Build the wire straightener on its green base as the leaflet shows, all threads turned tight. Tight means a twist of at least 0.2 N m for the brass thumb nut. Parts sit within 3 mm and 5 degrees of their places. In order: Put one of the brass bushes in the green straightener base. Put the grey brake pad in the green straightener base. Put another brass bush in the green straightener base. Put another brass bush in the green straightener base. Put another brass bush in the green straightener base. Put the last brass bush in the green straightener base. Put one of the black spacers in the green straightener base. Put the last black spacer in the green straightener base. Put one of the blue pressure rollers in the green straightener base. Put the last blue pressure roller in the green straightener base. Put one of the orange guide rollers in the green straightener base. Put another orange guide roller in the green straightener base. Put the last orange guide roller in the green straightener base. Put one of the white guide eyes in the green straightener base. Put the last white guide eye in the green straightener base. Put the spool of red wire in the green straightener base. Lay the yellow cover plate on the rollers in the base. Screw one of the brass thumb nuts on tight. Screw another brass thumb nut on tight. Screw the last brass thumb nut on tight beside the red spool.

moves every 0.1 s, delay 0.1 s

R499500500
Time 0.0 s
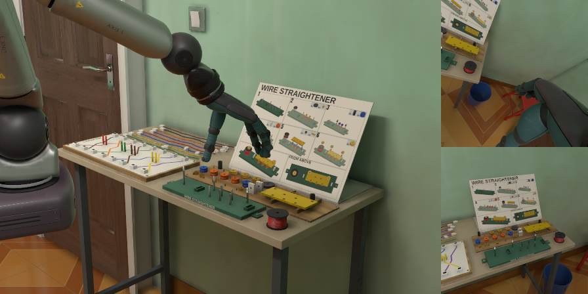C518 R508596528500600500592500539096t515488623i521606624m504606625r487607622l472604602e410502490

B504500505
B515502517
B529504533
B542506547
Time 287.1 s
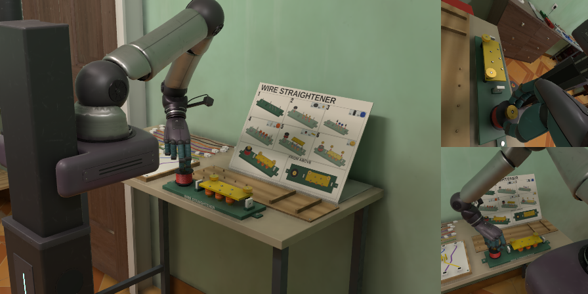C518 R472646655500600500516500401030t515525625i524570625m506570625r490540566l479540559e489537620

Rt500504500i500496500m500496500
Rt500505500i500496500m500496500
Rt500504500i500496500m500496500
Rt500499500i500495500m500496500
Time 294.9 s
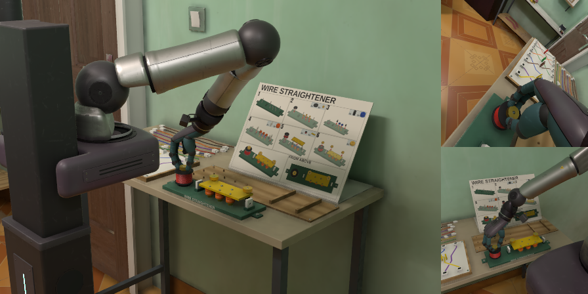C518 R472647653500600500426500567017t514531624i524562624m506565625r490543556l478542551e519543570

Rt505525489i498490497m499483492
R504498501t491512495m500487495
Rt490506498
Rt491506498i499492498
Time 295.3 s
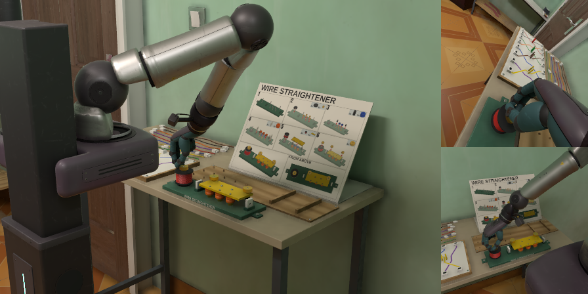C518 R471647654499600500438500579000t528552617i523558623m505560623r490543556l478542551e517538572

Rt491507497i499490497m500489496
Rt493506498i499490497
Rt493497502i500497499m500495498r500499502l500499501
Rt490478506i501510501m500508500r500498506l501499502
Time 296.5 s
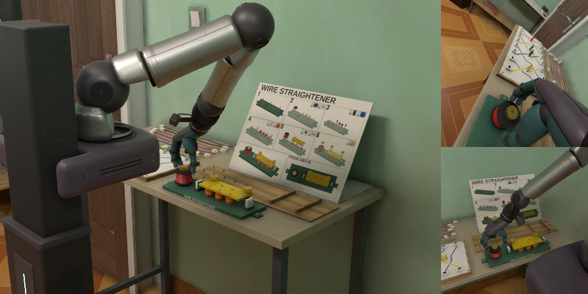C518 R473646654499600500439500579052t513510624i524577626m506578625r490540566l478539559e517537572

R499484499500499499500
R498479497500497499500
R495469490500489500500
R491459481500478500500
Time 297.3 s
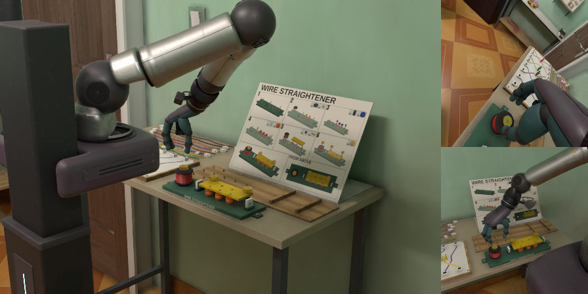C518 R468626645501600500414501551047t515516625i524577626m506578625r490540566l478539559e517536558

R492478482500479501500
hold
hold
hold
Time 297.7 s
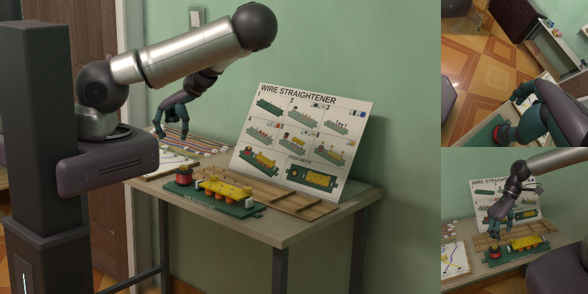C518 R466619640500600500405500530047t515516625i524577626m506578625r490540566l478539559e518537556

hold
hold
hold
hold
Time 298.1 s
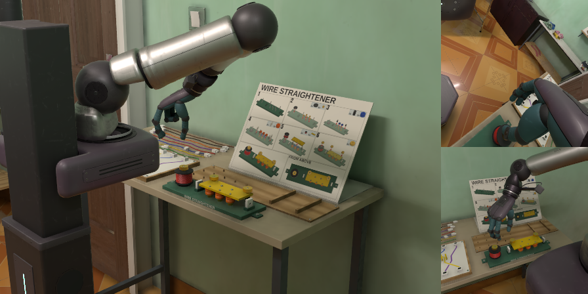C518 R466619640500600500404500529047t515516625i524577626m506578625r490540566l478539559e518537556

hold
hold
hold
hold
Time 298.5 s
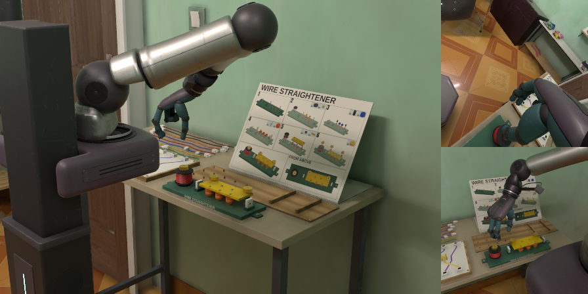C518 R466619640500600500404500529047t515516625i524577626m506578625r490540566l478539559e518537556

done
